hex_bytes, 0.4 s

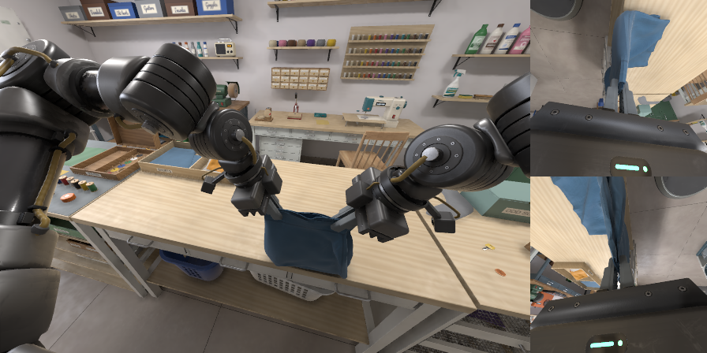R 151 288 246, -35 89 30, -22 24 -95, 6. L 26 287 276, 45 89 11, 23 -23 95, 5. Base. Camera 1452, 0 57 82, 100 0 0

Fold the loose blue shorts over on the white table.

80783D80D7E87FF810F1B8067C381981C7FC7F6FFF800800800
